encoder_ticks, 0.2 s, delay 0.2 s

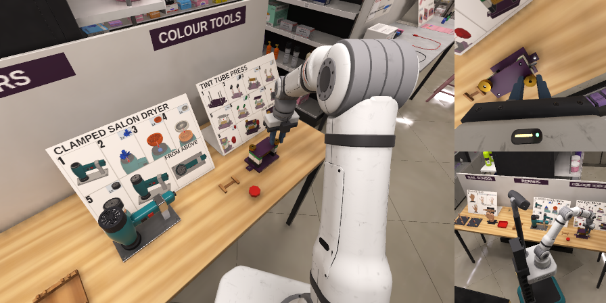R joints -14 34 94 0 51 164, 613 134 95, 0 -1 -100, 50 -86 1, 26. Torso joints 479. Base. Camera 1 170 669, 65 17 -74, 25 -97 0
1892,2435,3123,2043,2632,3913,26,479,0,0,2048

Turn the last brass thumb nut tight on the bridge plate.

1893,2436,3121,2044,2637,3383,41,479,0,0,2048
